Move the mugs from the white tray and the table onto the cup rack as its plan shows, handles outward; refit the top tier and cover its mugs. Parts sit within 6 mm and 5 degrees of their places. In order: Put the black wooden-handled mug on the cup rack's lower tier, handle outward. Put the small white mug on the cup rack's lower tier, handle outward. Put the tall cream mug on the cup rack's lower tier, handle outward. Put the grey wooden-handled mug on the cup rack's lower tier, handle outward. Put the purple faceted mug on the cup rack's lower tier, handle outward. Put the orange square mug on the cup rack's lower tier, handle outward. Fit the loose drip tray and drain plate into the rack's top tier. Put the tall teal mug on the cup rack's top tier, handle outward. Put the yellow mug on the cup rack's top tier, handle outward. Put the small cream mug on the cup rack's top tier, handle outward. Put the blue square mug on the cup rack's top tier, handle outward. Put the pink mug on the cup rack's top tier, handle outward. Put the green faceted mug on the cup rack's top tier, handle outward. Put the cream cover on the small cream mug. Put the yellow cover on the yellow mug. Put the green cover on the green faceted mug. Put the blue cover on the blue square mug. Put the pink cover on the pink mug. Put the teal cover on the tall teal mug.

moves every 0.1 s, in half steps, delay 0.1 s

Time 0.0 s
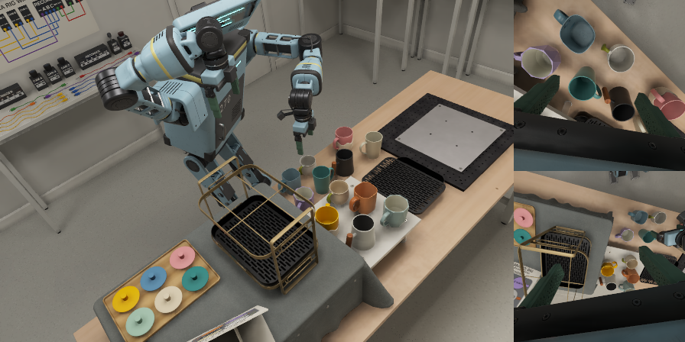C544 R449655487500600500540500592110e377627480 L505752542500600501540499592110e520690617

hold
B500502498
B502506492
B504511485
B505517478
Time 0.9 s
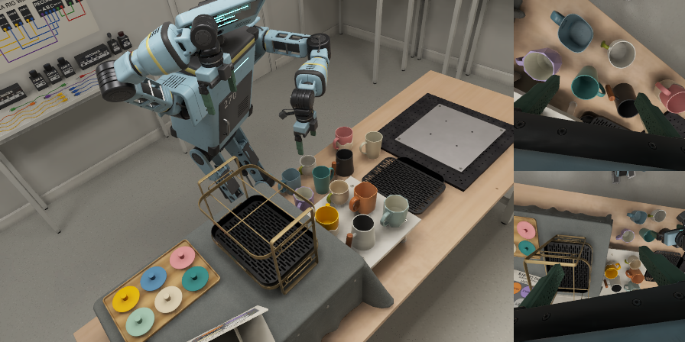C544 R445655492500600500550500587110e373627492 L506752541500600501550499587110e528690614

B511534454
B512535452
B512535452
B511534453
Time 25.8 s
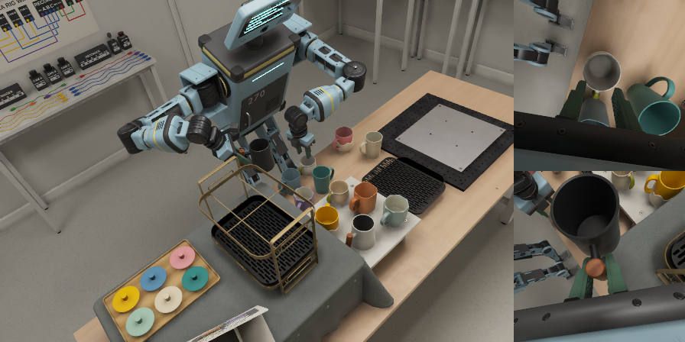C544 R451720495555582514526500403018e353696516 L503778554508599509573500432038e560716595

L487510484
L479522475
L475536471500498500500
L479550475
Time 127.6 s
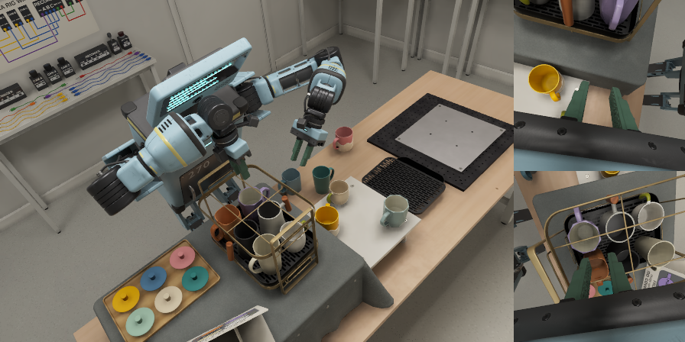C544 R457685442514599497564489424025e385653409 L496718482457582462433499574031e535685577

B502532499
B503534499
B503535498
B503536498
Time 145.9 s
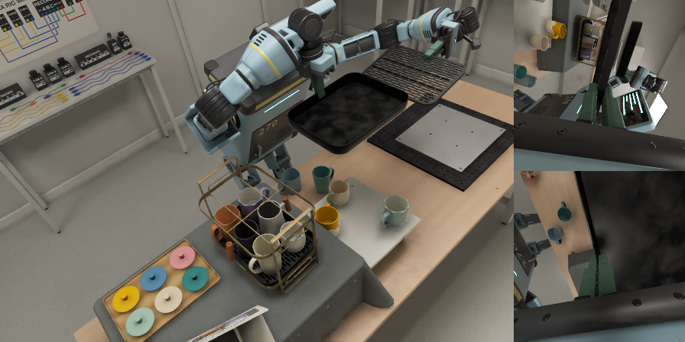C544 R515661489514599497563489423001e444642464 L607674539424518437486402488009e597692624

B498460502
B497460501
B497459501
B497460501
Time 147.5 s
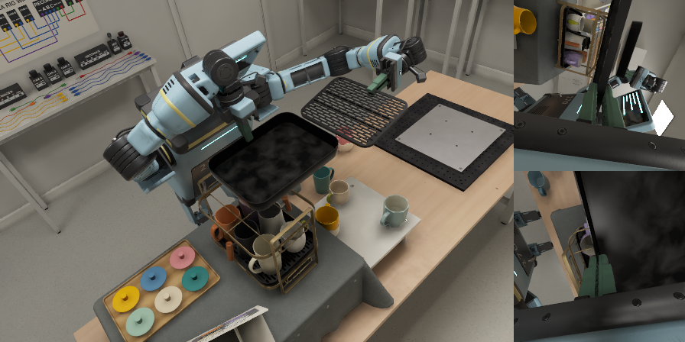C544 R462661450514599498564489424001e393642424 L554674502425518436487402488009e542692586

B499471501
B499473501
B498475501
B498477501
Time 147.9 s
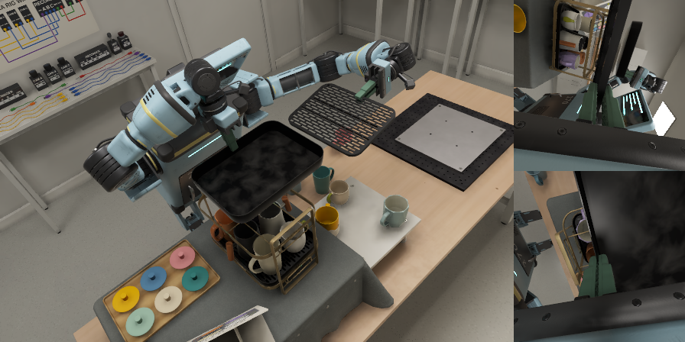C544 R453661442514599498564489424001e383642416 L544674495426518436486402488009e532692579

B498479501
B499482501
B499484501
B499486501
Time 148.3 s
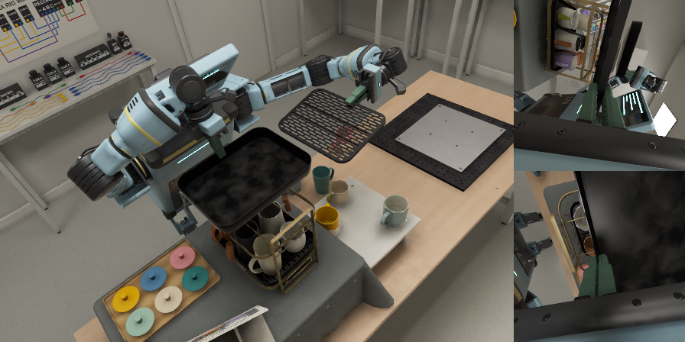C544 R445661437514599498565489424001e376642410 L536673490426518435486402488009e525692574

B499488500
B499490500
B500492500
B500495500
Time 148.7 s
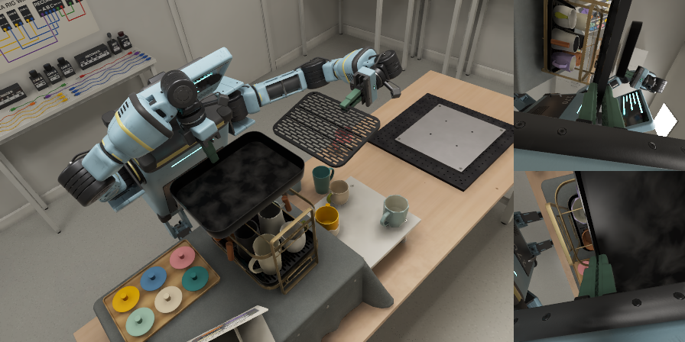C544 R441661434514599498565489424001e372642407 L532674487426518435486402488009e520692571

hold
hold
hold
R501498496498492499500
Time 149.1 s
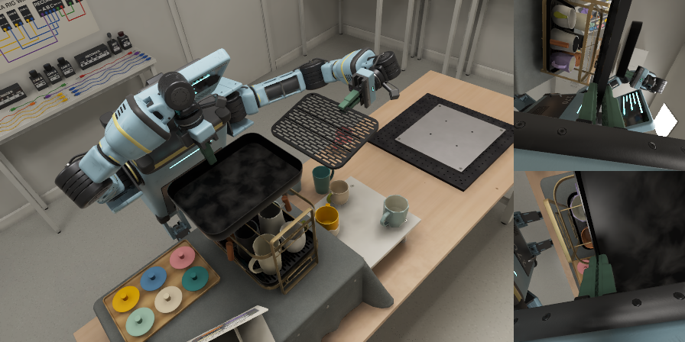C544 R440661433514599498565489424001e371642406 L531674486426518435487402488009e519692570

R499496489500482500500
R502494480500468500500
R504492474500454500500
R504490469500442500500
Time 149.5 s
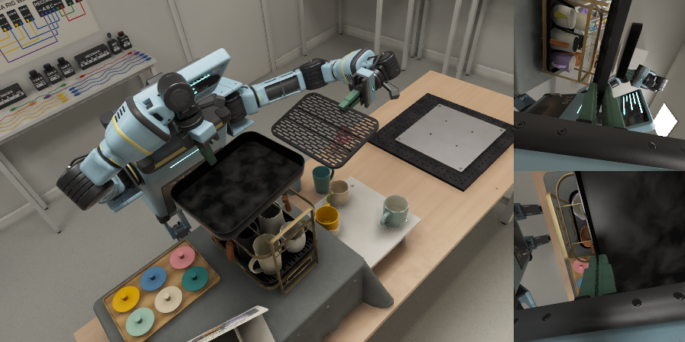C544 R440660431514599500575489434001e371643405 L531674486426518435487402488009e519692570

R504490466500434500500e507512492
R505498461499432502500e500504497
R502506462497432500500e495500496
R502524462500430500500e495512488
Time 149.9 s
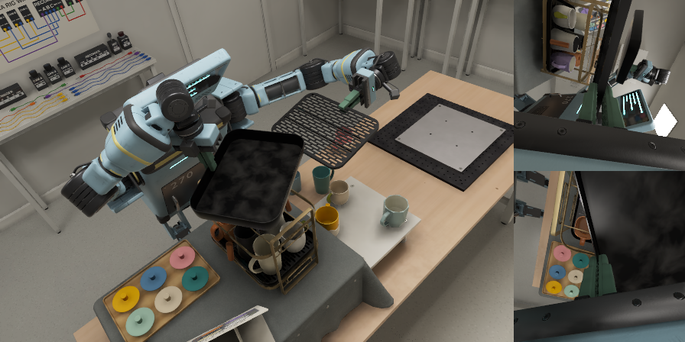C544 R441659423512599506596490476001e373646403 L531674486426518435487402488009e519692570

R503540460500432500500e496518483
R504554459500432500500e493520481
R502556462498432499500e490518481
R501558466500438500500e493518483
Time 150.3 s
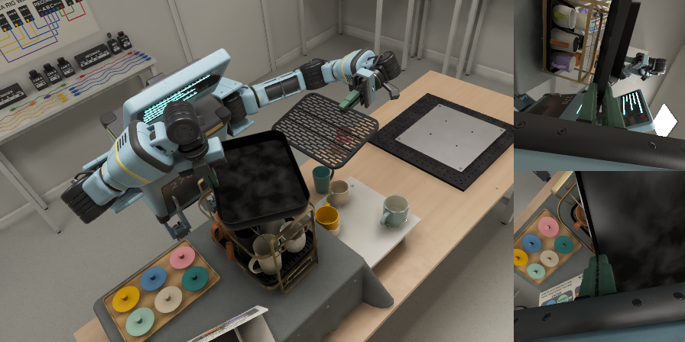C544 R442666414507599511596490527001e372650400 L531674486426518435487402488009e519692570

R502550470500448500500e496518486
R501532477500462500500e499516489
R501520487500476497500e502510491
R501510493
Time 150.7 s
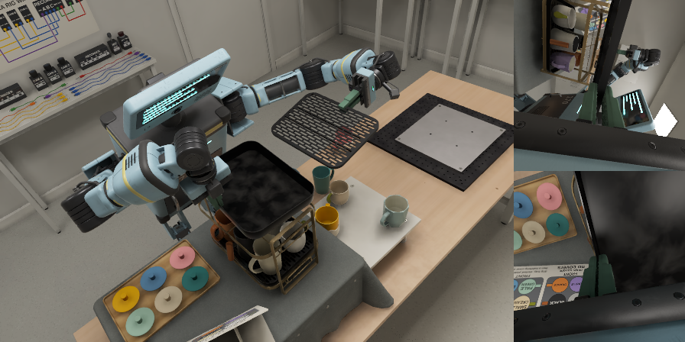C544 R443677408502599513578490562001e371654397 L531674486426518435486402488009e519692570

R500502497500498500500
hold
R500498503501500498500
hold
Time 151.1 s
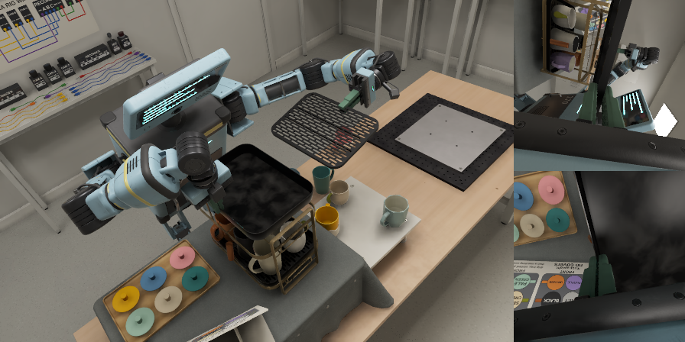C544 R443679407501599513574491566001e371654396 L531674486426518435487402488009e519692570

hold
R499504502503500497500
R496512502504498495500
R496526502504498495500
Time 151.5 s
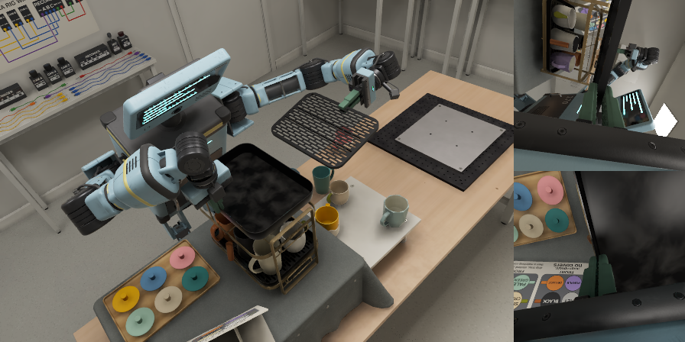C544 R443679407503599513574489566001e371655396 L531674486426518435487402488009e519692570

R496538502
R497544500503500497500
R498544499
R500542500
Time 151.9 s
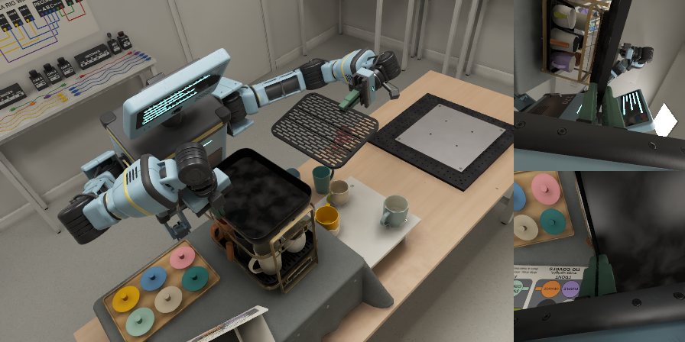C544 R442686407505599515573486567001e368659392 L531674486426518435487402488009e519692570

R500536500
R500530500e494506495
R500522500e495504496
R500514500
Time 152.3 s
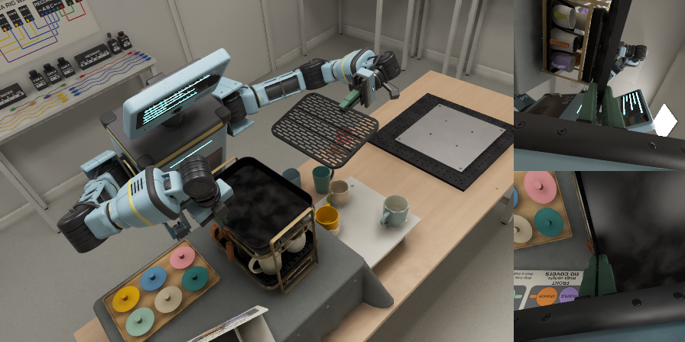C544 R442695407505599515573486566001e366663390 L531674486426518435487402488009e519692570

R500510500
hold
hold
hold
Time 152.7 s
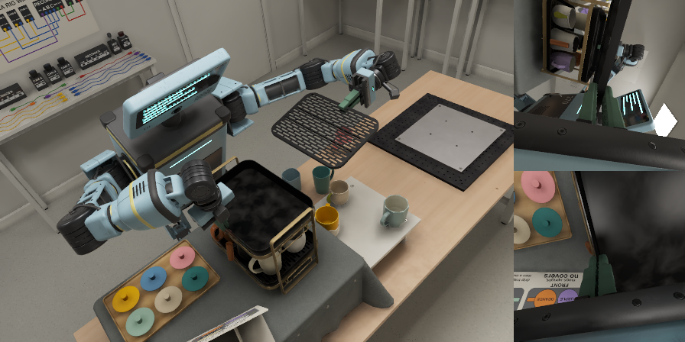C544 R442697407505599515573486566001e366664389 L531674486426518435487402488009e519692570

hold
R500502500498500499500
R502504501
R502504501500500500500
R502504501499500502519
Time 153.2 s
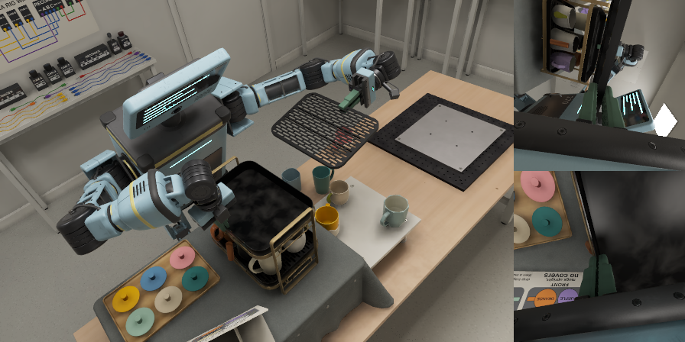C544 R442698407505599514573487567001e366664389 L531674486426518435487402488009e519692570

hold
R498504499
hold
R496504496 L496498496
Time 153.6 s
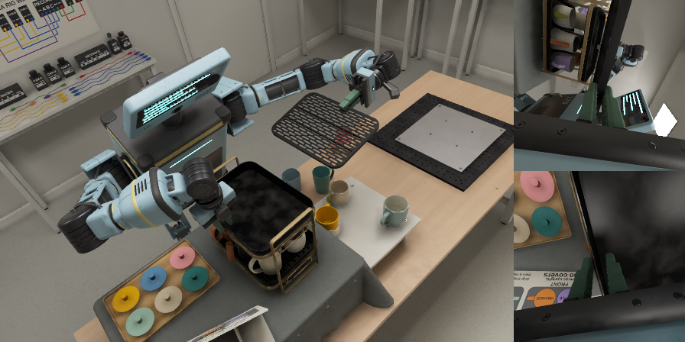C544 R442698408505599514573487567020e366663389 L531674486426518435487402488009e519692570

R499496499 L488498489
R500484500 L477498480
R498470496 L455500460
R494462492502504501500 L434500442
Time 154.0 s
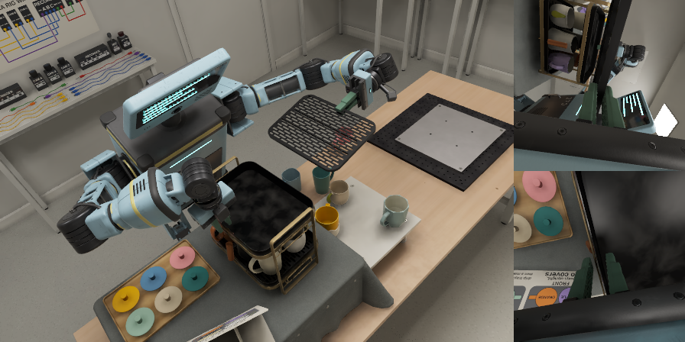C544 R442696407504599514573487567020e366663389 L528674483426518435487402488009e519692570

R485462484503512503500 L416498426
R476470476505522504500 L405498417
R464488465506536508500 L398500413e508494470
R453508459508548509500e452502487 L400498414499498502500e510490464
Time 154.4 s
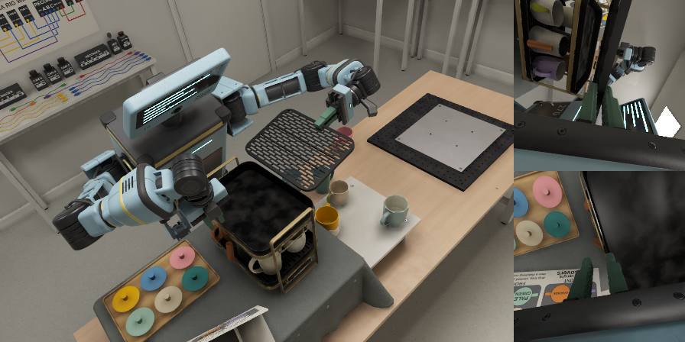C544 R438689403504599516581488557020e364661390 L509674466426518435486402488009e520692567

R447524454511556509500e439512484 L399498411e508488448
R445530454515560508500e434518481 L401498413
R444540451516560506500 L411500422
R446536455514558505500 L426498435
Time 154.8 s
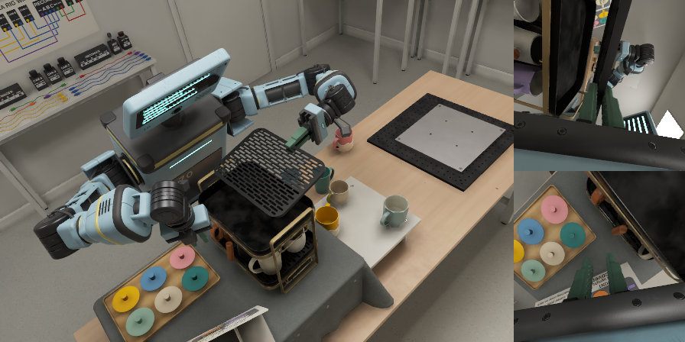C544 R426694393506597524598490516020e352663387 L487674447426518435487402488009e522690557

R454532462513552503500 L446498455
R462526467511544502500 L467498471
R473518476509532502500 L485498487
R483512485504520501500
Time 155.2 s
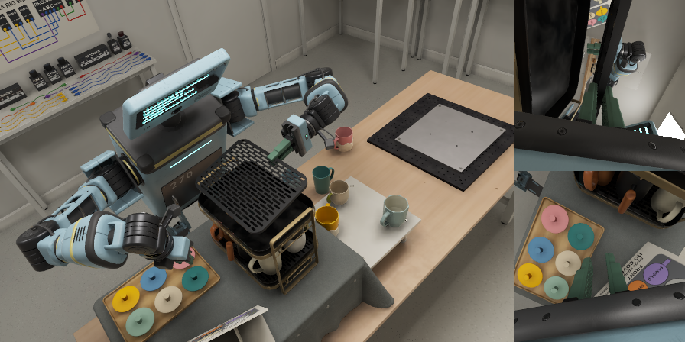C544 R417701385513595530598493479020e339669384 L477673438426518435487402488009e523688547

R494504495503508500500
hold
R500500500500500500500 L500500500
hold
hold
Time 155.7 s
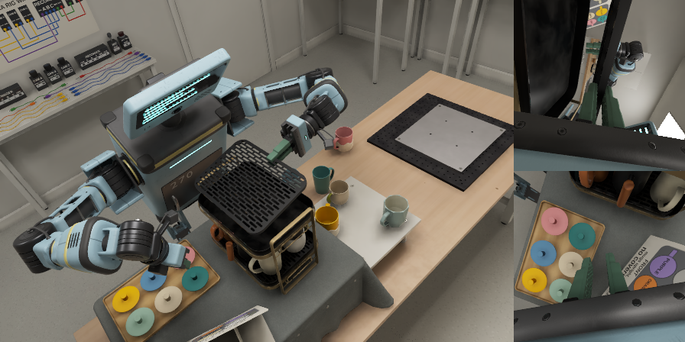C544 R416702384515594531596494473020e336671384 L477673438426518435487402488009e523688547

L501506498498500499500
L503512497500500497500
L502524494503500497500
L501532496504500498500
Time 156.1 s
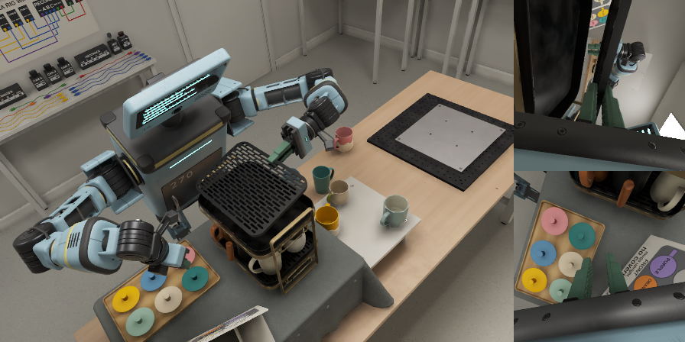C544 R415702384515594531596494473020e336671384 L477675438427519435485402488009e523688546

L500540497503500497500
L501542498
L500542500501500498500
L500538500
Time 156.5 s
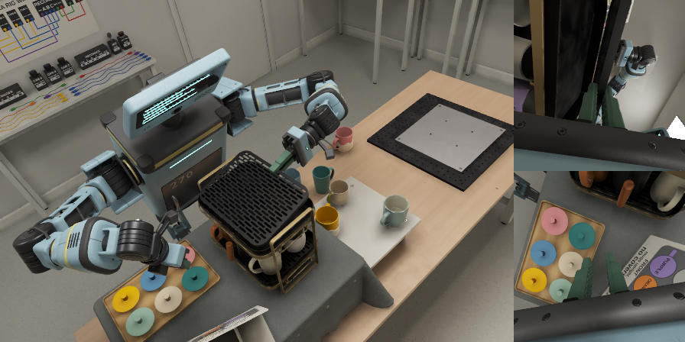C544 R415702384515594531596494473020e336671384 L477684437427522435483402486009e523691547

L498530499
L498522499
L498514499
L498508499
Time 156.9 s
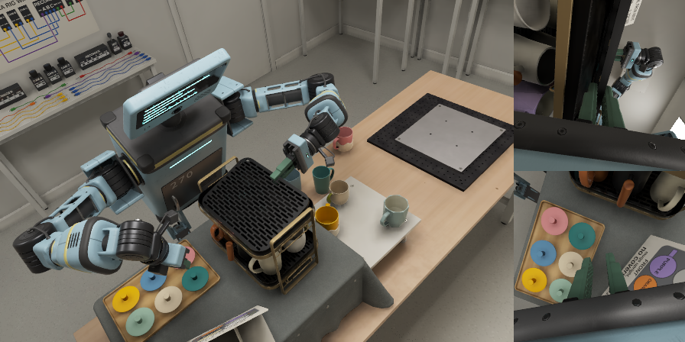C544 R415702384515594531596494473020e336671384 L477690437427523435483403485009e523694547

hold
hold
hold
L500496500501500498500
L498492499505500494515
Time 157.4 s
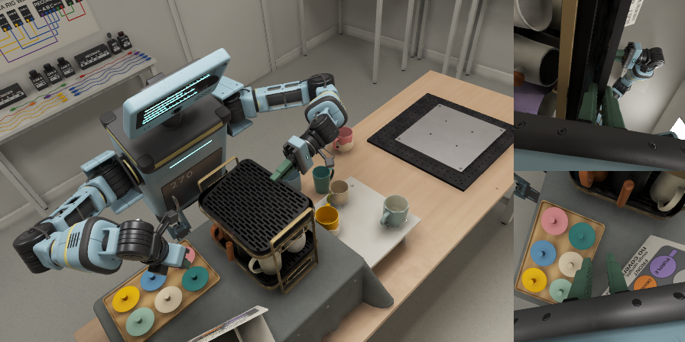C544 R415702384515594531596494473020e336671384 L477691437427523435483403485009e523694547

L497492497511500488505
L495494496515500483514
L494498495520500477500e492442482
L495502496525498471514e489434477
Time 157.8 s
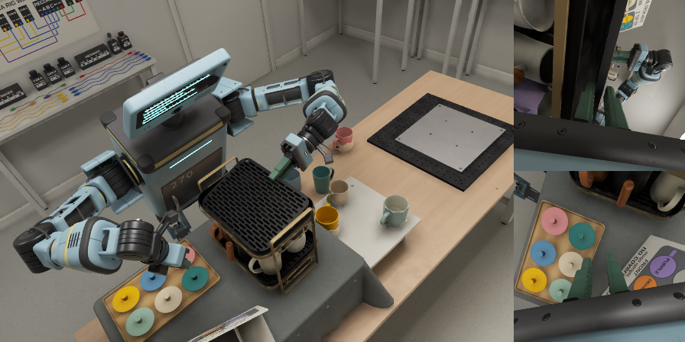C544 R416702384515594531596494473020e336671384 L476690436429533437475406478022e523688545

L495504496528498468500
L495508496528500468507
L495504496526500470500
L495510496528500468505
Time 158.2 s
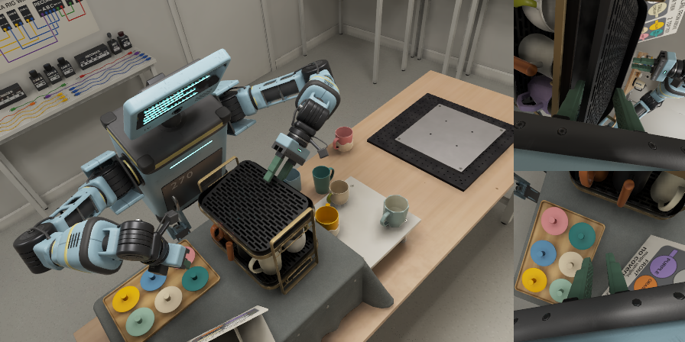C544 R415702384515594531596494473020e336671384 L475690435442562448454422459043e519672537

L495508496528500468500
L497506497525500471504
L500498500519500479500
L505490504512500486500
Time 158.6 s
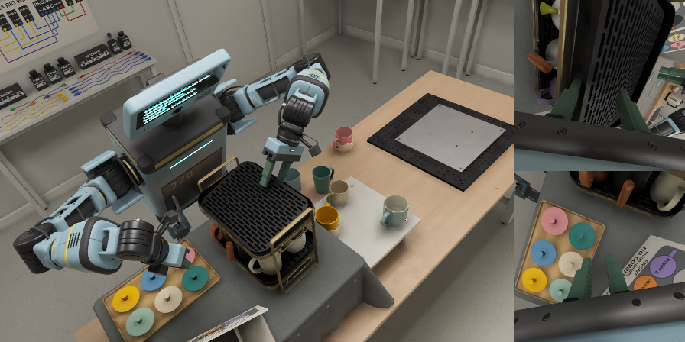C544 R415702384515594531596494473020e336671384 L475692435456581461440441446052e514664530

L508484509507500492500
L508480509504500495500
L508482507503500497500
L506486505e495488503
